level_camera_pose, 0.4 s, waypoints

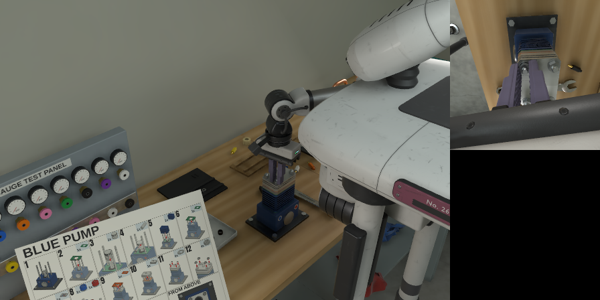R 117 746 1006, -1 100 0, -80 -1 60, 12. Base. Camera 1751, -2 54 84, 100 3 0
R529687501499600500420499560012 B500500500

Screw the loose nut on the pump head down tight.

R529687501499600500417499555027
